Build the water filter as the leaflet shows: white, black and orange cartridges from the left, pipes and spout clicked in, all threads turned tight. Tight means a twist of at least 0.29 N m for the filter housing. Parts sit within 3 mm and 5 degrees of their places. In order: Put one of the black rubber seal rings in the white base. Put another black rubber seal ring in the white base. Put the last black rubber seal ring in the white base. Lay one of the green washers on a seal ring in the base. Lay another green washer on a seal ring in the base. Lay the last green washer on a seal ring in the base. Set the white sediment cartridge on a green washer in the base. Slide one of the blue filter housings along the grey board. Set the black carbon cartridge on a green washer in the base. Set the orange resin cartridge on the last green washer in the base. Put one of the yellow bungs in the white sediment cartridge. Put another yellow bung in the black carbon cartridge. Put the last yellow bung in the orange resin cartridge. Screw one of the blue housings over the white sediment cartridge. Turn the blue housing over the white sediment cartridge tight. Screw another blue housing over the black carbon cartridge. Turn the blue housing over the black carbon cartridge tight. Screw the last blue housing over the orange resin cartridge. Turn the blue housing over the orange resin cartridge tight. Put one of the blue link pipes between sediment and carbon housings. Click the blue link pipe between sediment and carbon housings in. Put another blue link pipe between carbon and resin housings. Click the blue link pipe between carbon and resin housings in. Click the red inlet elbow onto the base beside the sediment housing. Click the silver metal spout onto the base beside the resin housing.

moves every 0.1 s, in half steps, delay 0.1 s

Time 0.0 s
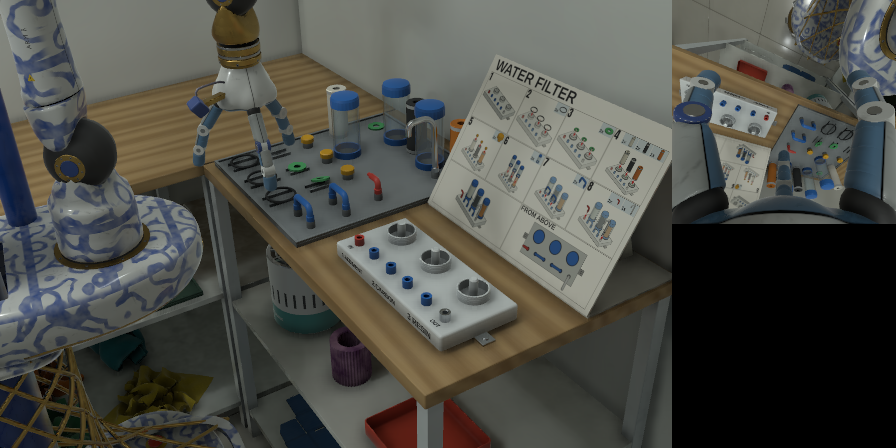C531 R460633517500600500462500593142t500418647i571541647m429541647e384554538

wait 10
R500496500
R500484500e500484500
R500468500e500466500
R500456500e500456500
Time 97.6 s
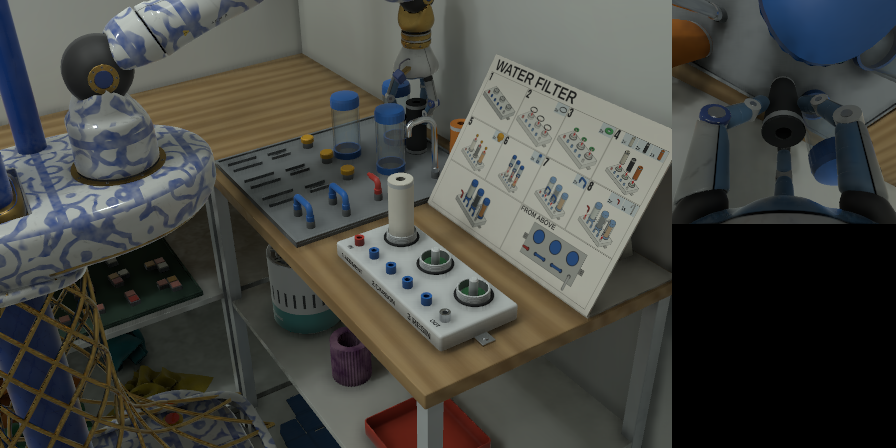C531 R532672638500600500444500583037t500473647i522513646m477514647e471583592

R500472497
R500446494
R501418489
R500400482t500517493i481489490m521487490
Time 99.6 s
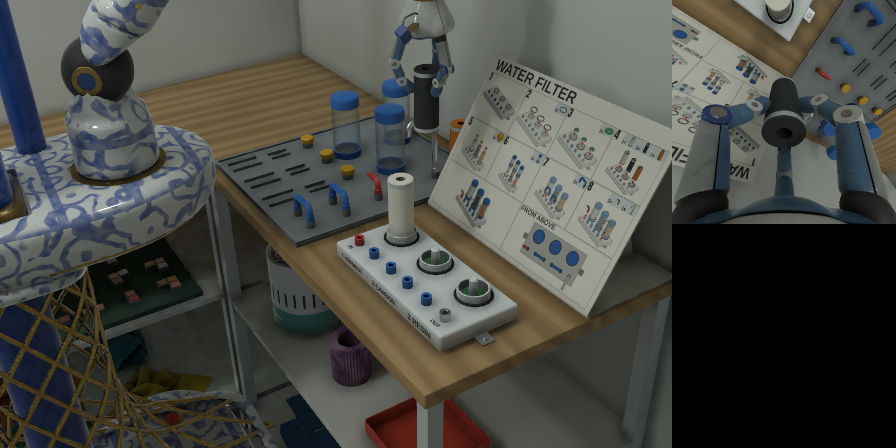C531 R530630569500600500448500586035t500475646i522513646m478514646e453546554

R499522397499502499500
R497522395499502499500
R497522395500502500500
R499526397500502500500
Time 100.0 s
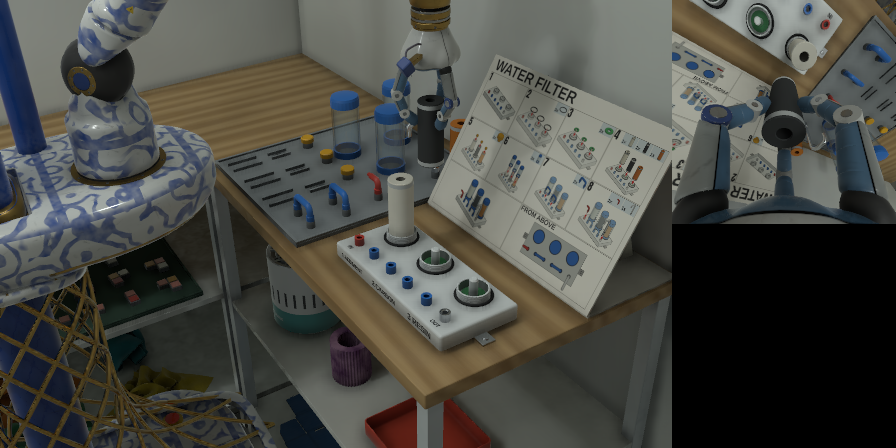C531 R529635547500600500449500586035t500475646i522513646m478514646e453546545

R498536402i475485485m526483485
R496550415499502499500
R497562443497504500500
R499568469
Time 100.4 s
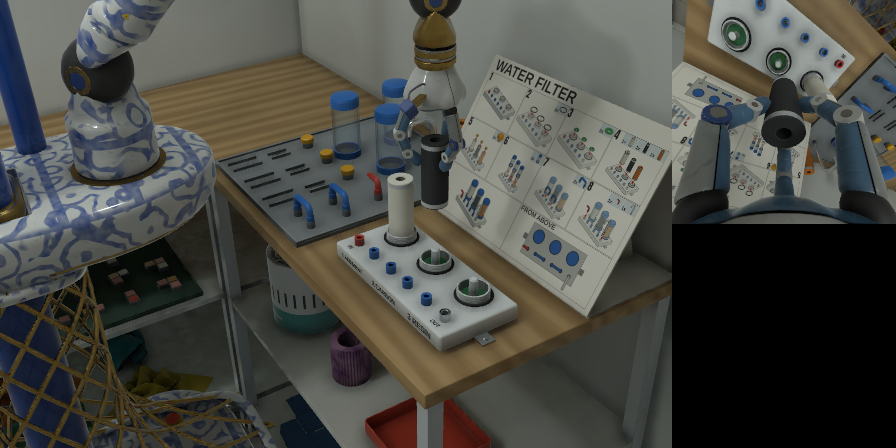C531 R529643526500600500450500587035t500474646i522513646m477513646e454550536

R499556490
R500536497
R500516500
hold
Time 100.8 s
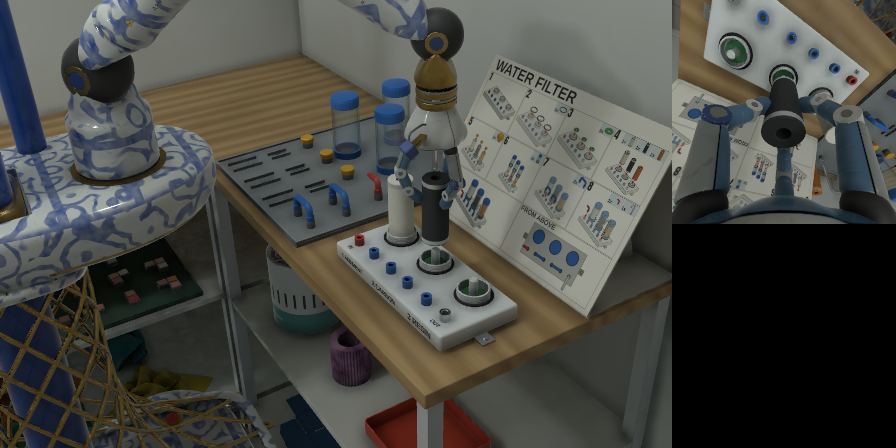C531 R529655522500600499451500587035t500474646i522513646m477513646e458555533

hold
hold
hold
R499512501
R497524500
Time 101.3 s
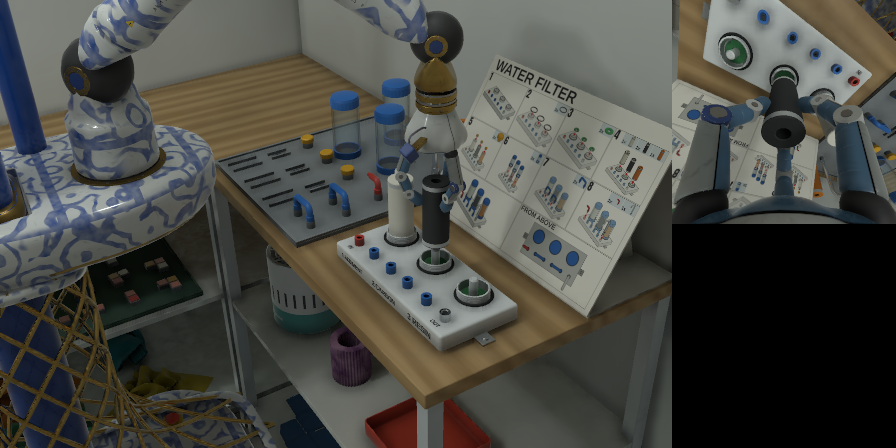C531 R529656522500600499451501587035t500474646i522513646m477513646e458555533

R499528499
R500526500
R499524501
R499522501
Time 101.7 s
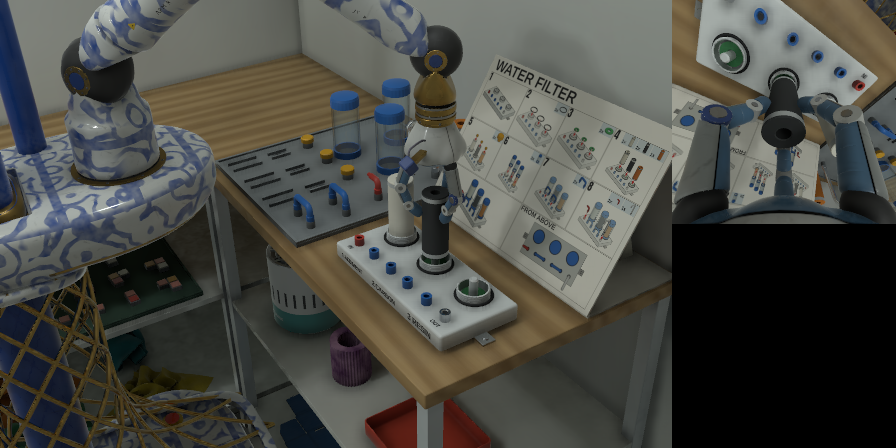C531 R529661522500600499451501587035t500474646i522513646m477513646e460558533

R500518500
R500514500
R500508500
hold
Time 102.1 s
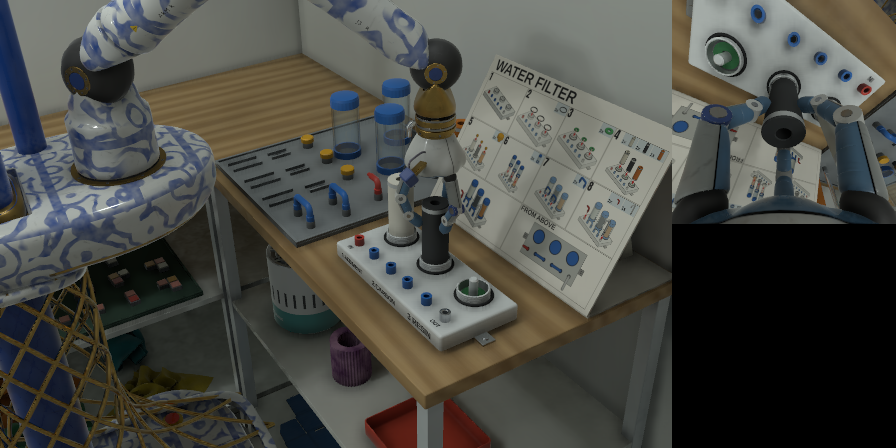C531 R529666522500600499451501587035t500474646i522513646m477513646e461559532

hold
Rt500512495i487492494m514491494
R499500501t500499500i499500500m501500500
Ri501500500m499500500
R500500500t500499500i501501500m499501500
Rt500499500i502501500m499501500
Rt500498500i502501500m498501500
Rt500492500i507504500m493504500
hold
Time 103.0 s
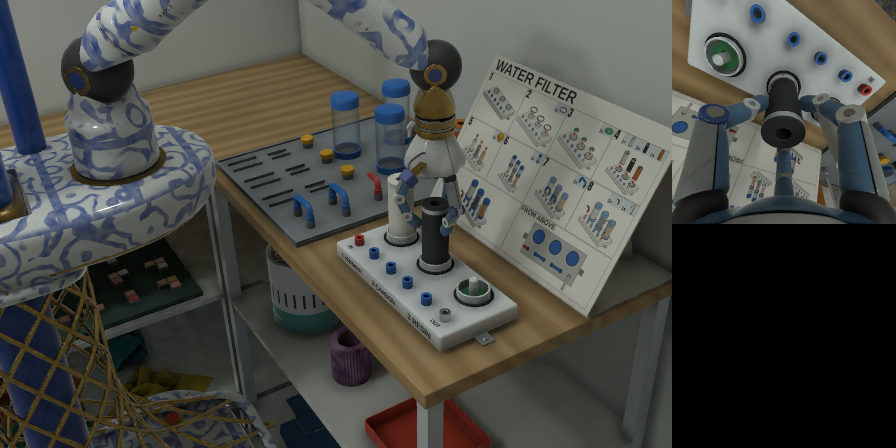C531 R529666522500600499451501587041t500471647i524514646m475515647e461559532

Rm496503500
R500498500t500499500m499501500
R500478500t500499500i502501501m499501500
R500452500
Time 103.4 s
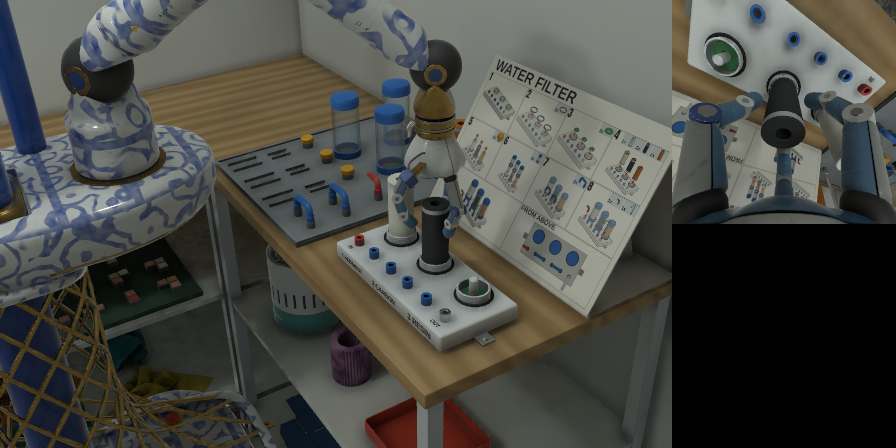C531 R529666522500600499451501587055t500464647i530518646m469518647e461559532

R501428504500504500500
R502414514499510501500i501500500
R502426544499520501500
R500448578500526500500
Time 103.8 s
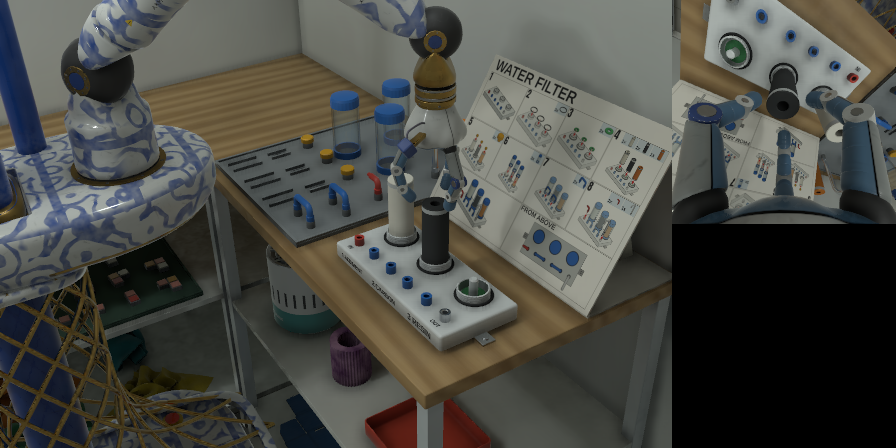C531 R529652523500600499455501589057t500463647i532518647m468519647e457553535

R500466599501528501500
R498474606501528501500
R500478608501528501500
R500478608501526501500
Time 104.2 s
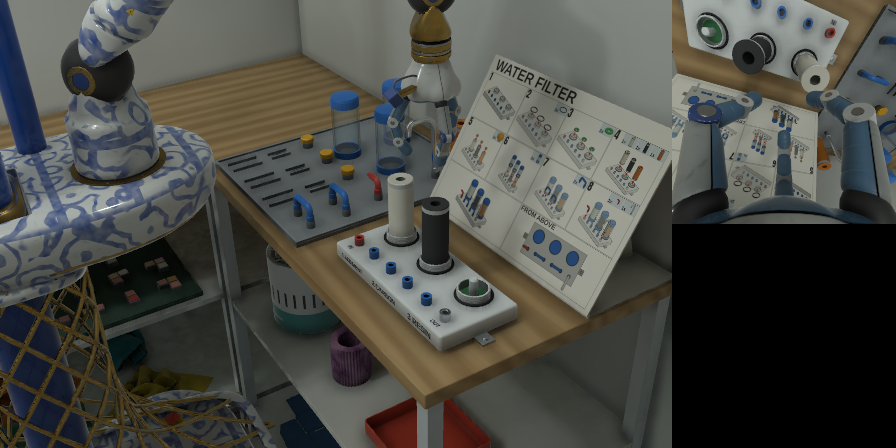C531 R529643543500600499474501596058t500463647i532518647m468519647e454548545

R503478605500526500500
R507478604500528500500
R520478603501528501500
R531478601501526501500
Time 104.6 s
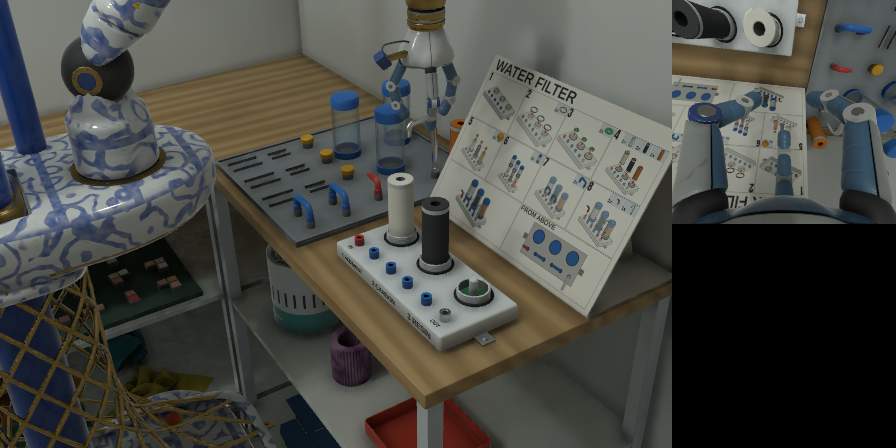C531 R530638565500600498494502600058t500463647i532518647m468519647e455547556

R541480597501526499500
R546480596501528499500
R546478596501528499500
R547480595501526499500
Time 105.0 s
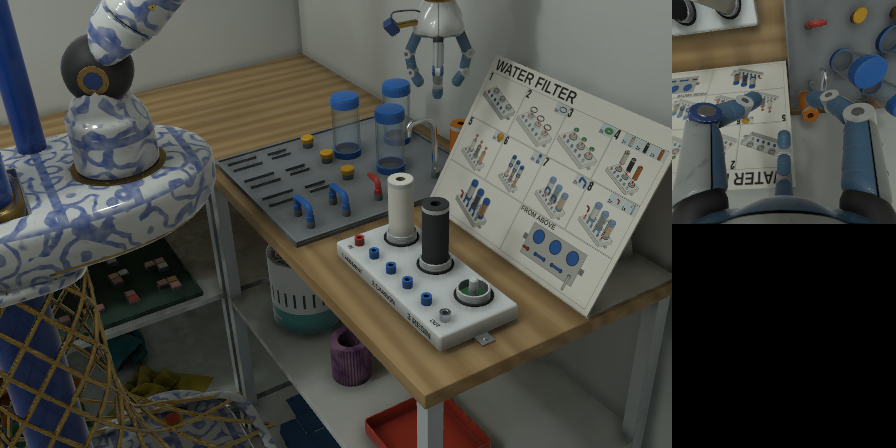C531 R538633587500600499515501599058t500463647i532518647m468519647e461555567

R545502586501530499500
R541534573500534500500
R533568549501532499500
R522594521501528499500
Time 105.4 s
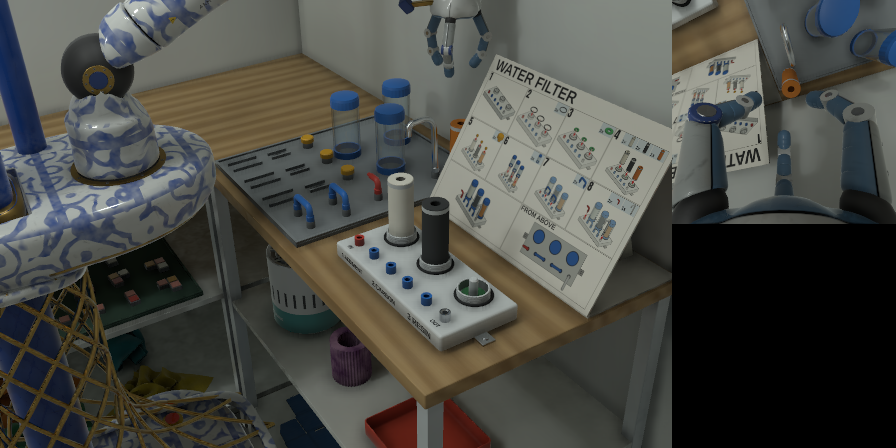C531 R547634606499600499536501593058t500463647i532518647m468519647e471572579

R514596504501526499500
R510588499501522499500
R506566500501514499500
R503542500
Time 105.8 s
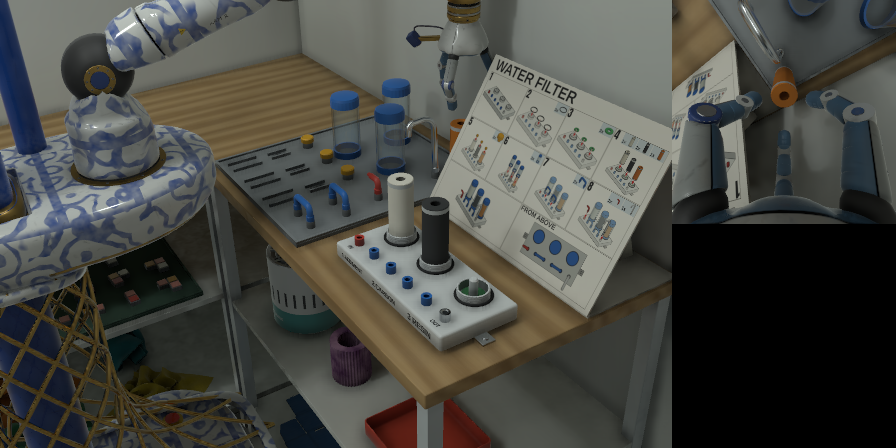C531 R550653609499600500554501584058t500463647i532518647m468519647e475583582

R501522499
hold
R500500500500500500500
hold
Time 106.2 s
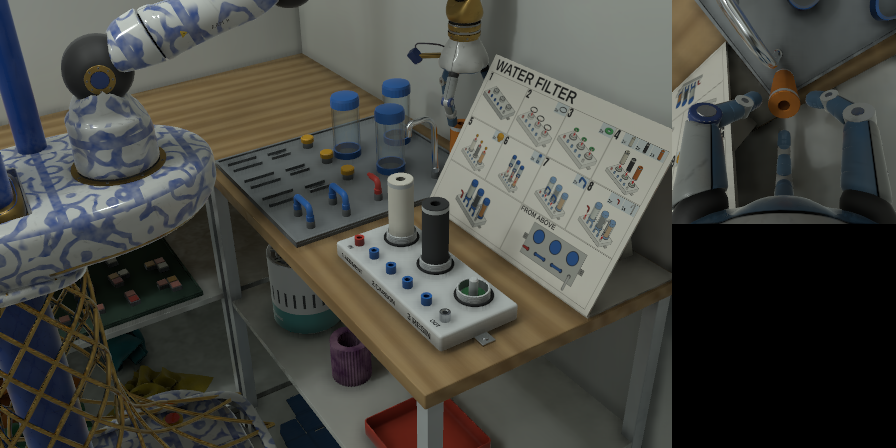C531 R551659609500600500556500583058t500463647i532518647m468519647e475585582

hold
R500518500
R499536501
R499546501
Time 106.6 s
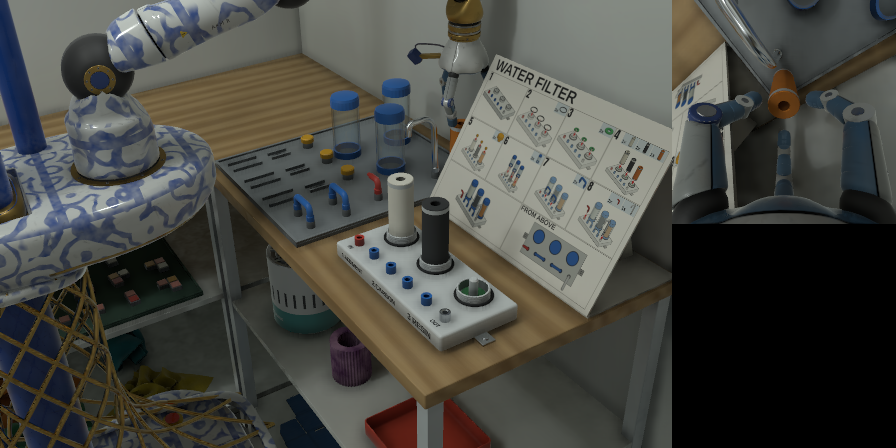C531 R551661609500600500556500583058t500463647i532518647m468519647e476586582

R497546500
R500536500
R500524500
R500514500
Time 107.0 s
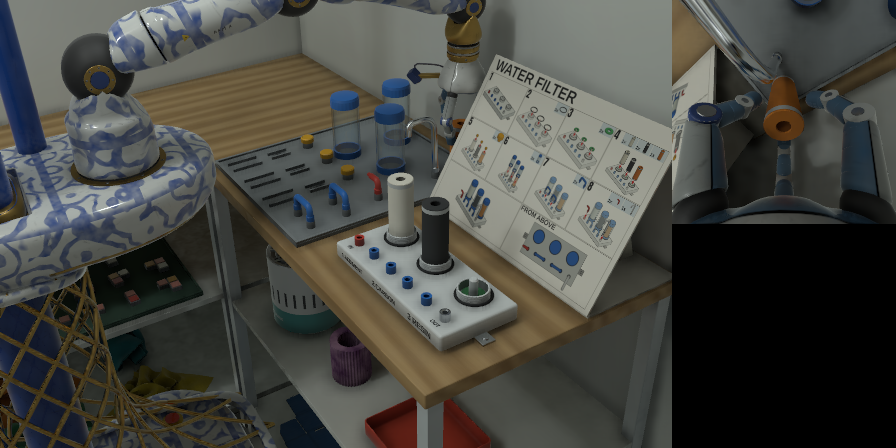C531 R551670609500600500556500583058t500463647i532518647m468519647e476589582

hold
hold
hold
Rt500505500i495498500m504497500
hold
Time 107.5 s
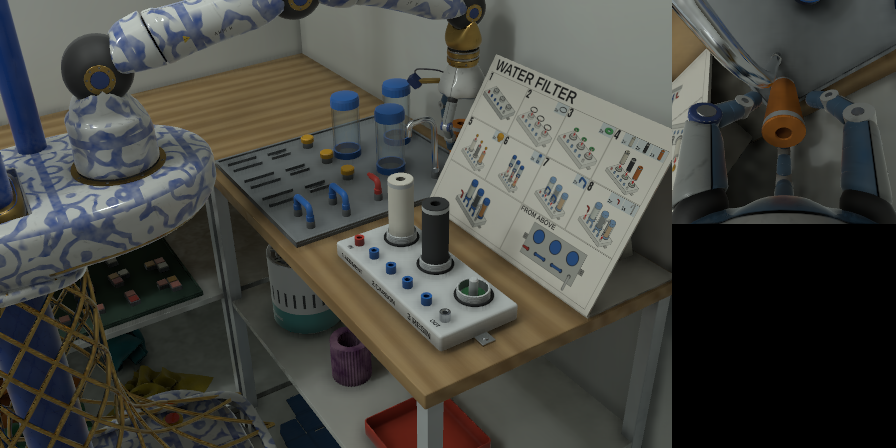C531 R551672609500600500556500583058t500463647i532518647m468519647e477590582

Rt500505500i495498500m504497500
Rt500505500i495497500m505498500
Rt500505500i495497500m505498500
Rt500505500i495497500m505498500
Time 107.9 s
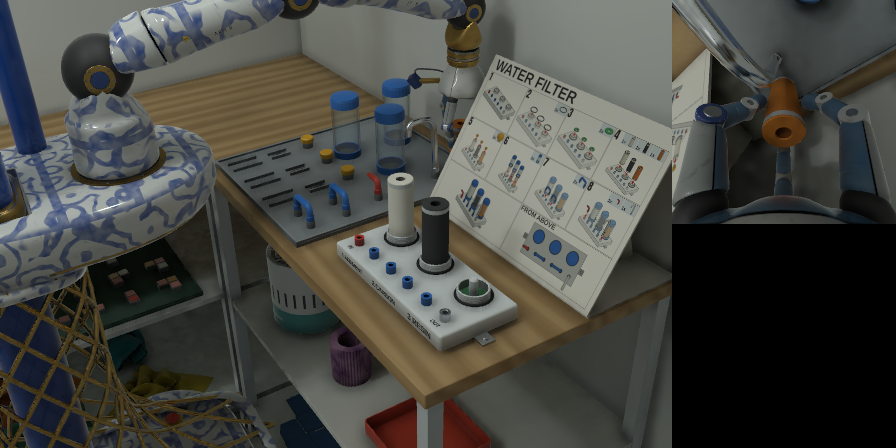C531 R551672609500600500556500583045t500470647i526515647m473515647e477590582

Rt500505500i495497500m504497500
Rt500501500i495497500m500499500
Rt500505498i494496497m506496497
Rt500514494i484490492m517490492
Rt500517493i481489490m521488490
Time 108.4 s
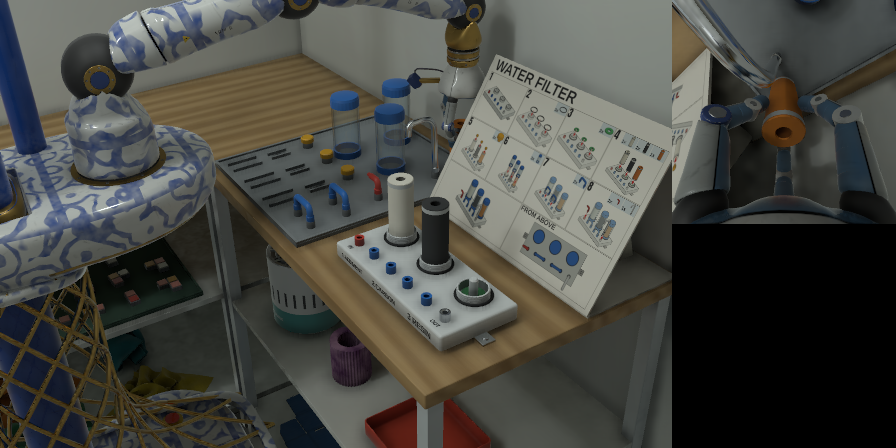C531 R551672609500600500556500583039t500472647i522513647m475514647e477590582

hold
R499482499
R497456500m519489491
R493426498
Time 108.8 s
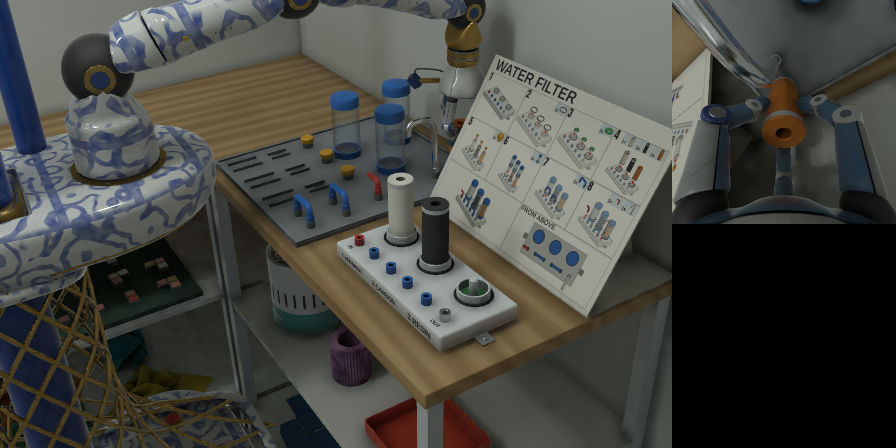C531 R551671609500600500556500583036t500474646i522513646m477514646e476589582

R489402497t500516493i481488489m521488490
R488390495t500518492i478487488m523487488
R488386495t500520491i476485486m526486486
R486388491t500521490i475485485m527485485
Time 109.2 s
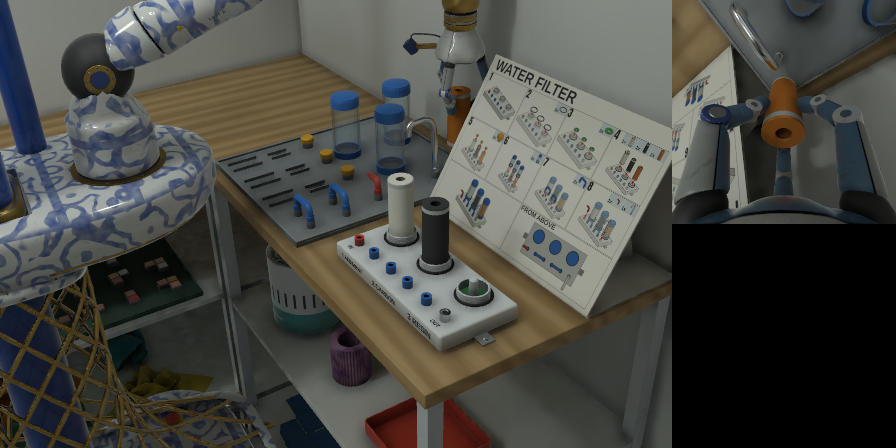C531 R549651608500600500556500583036t500474646i521513646m477514646e473578581

R487388485499500501500
R486398467
R486416440
R488444414
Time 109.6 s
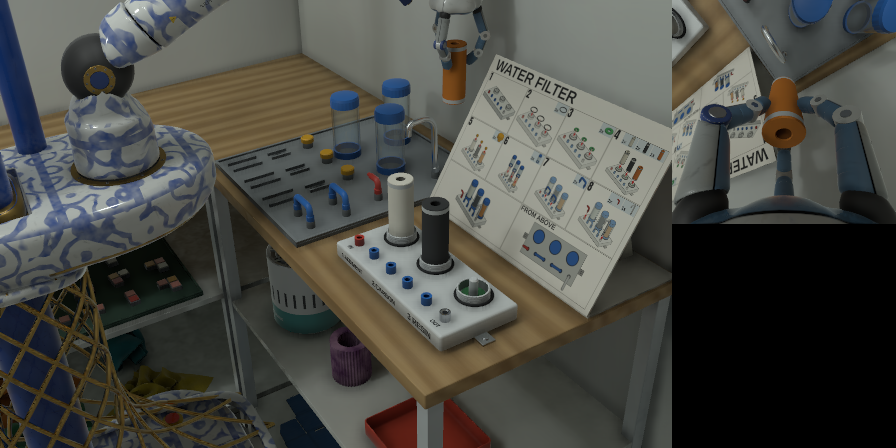C531 R546628605500600500556500583035t500475646i521513646m477514646e469569578

R491478398
R496502391
R496512388
R496516388
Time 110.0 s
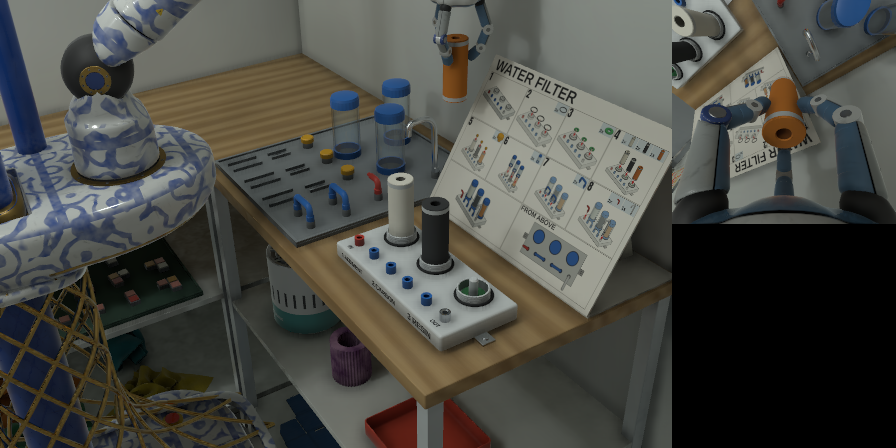C531 R544622584500600500556500583035t500475646i521513646m477514646e465559568

R495518389499500499500
R496518391
R496518391
R498518389
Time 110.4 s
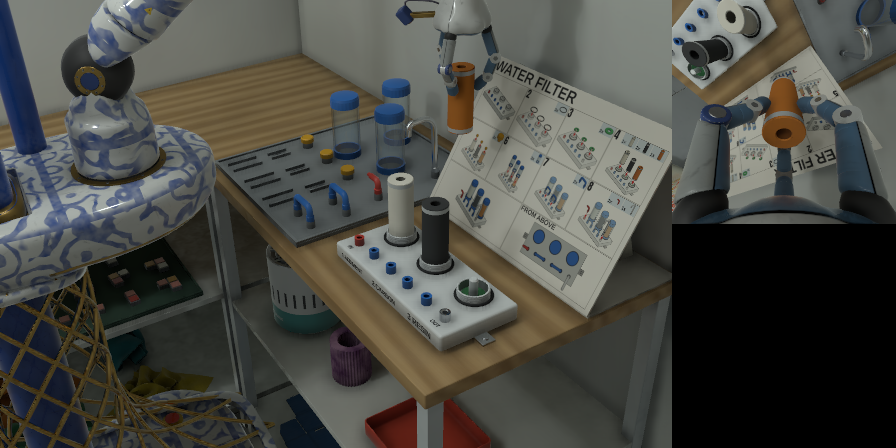C531 R543626560500600500556500583035t500475646i521513646m477514646e462555557

R498518389
R496518388
R496518388
R496522391
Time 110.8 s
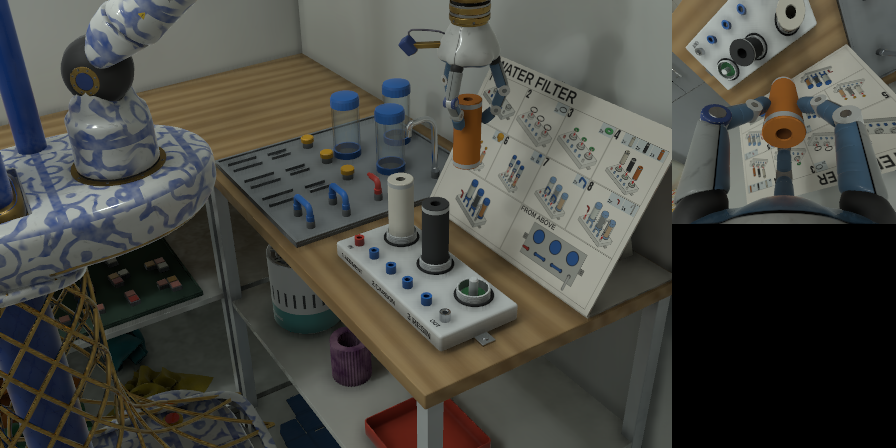C531 R542630536500600500556500583035t500475646i521513646m477514646e463556546

R496528394
R496540399
R495556408
R494568425
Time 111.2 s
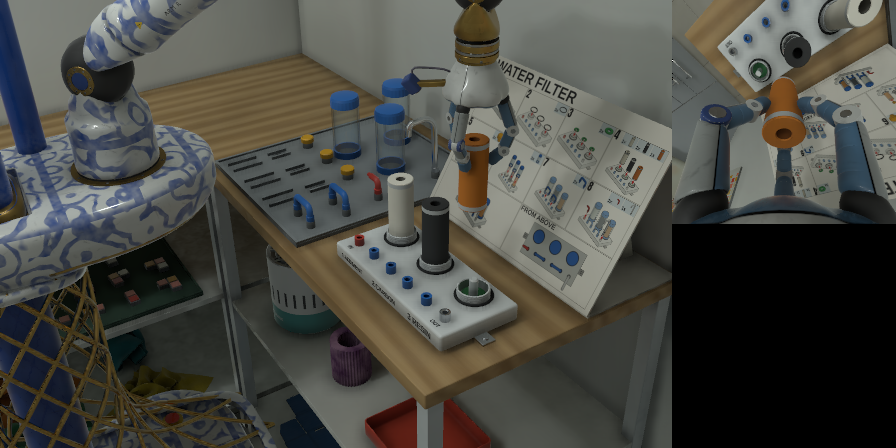C531 R542637513500600500556500583035t500475646i521513646m477514646e465562536

R496574445
R498566467
R499548487
R499526496
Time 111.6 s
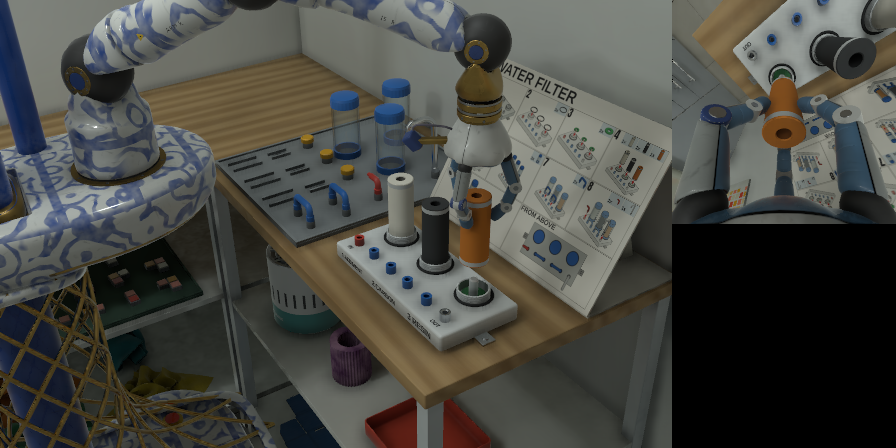C531 R541652501500600500556500583035t500475646i521513646m477514646e467570529

R499510499
hold
hold
hold
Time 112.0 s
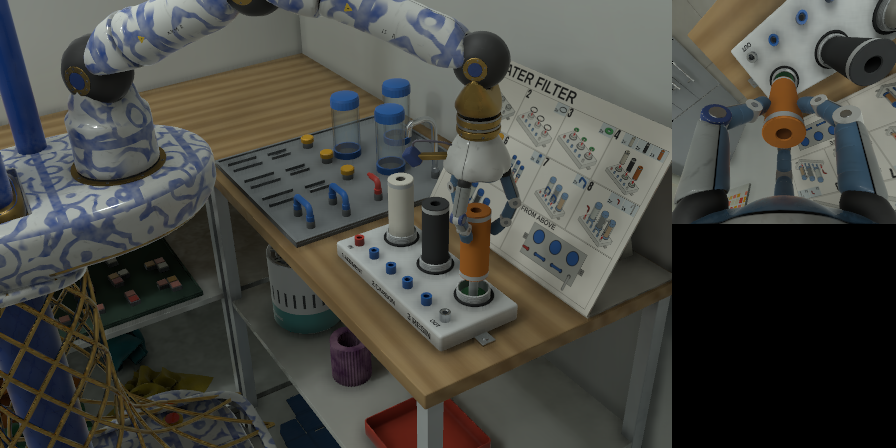C531 R541656500500600499556501583035t500475646i521513646m477514646e468572528

hold
R501510501
R501524501503500500500
R501528501
R500526500
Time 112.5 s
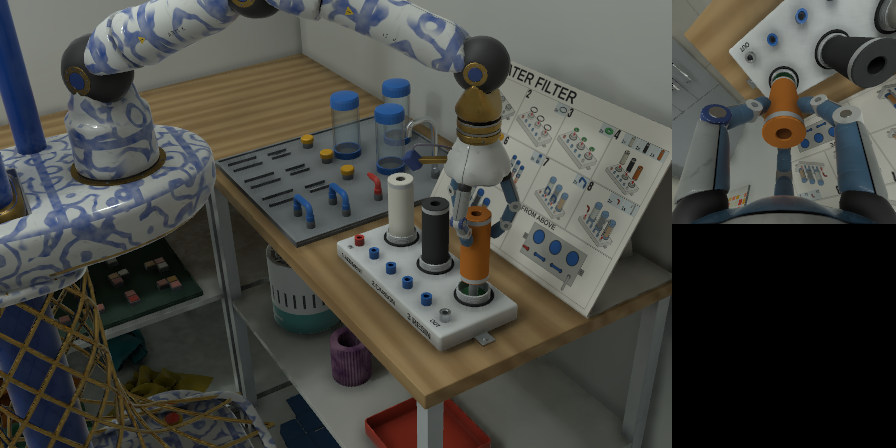C531 R541659500500600500556500583035t500475646i521513646m477514646e469573528

R499524501
R499522501
R500516500
R500512500
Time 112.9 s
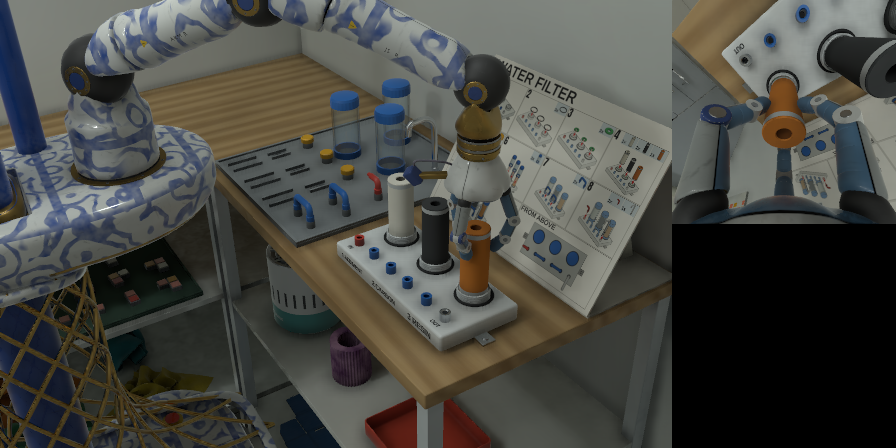C531 R541664500500600501556500583035t500475646i521513646m477514646e469575527

R500506500
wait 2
Rt500510496i487491494m514492494
Rt500499500i499500500m501500500
R500500500i501500500m499500500
R500498500t500499500i501501500m499501500
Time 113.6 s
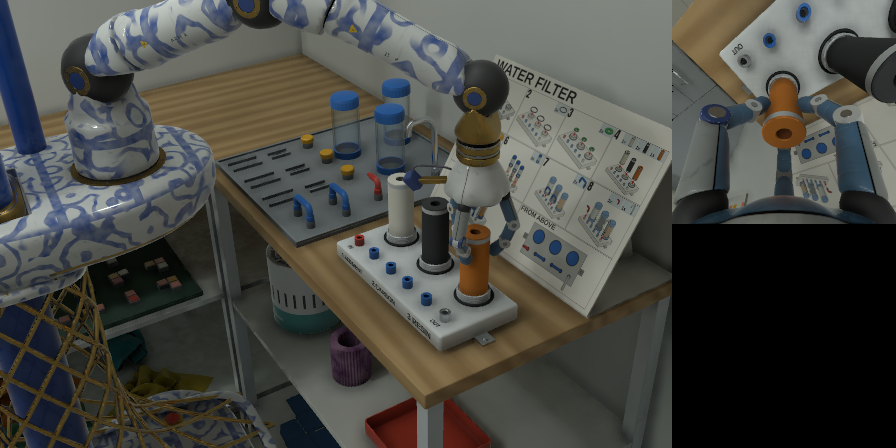C531 R541665500500600501556500583038t500473646i522513646m476514646e470576527

R500486500t500499500i501501500m499501500
R500472500t500498500i502501500m498501500
R499460499t500492500i508504500m494503500
R499456499
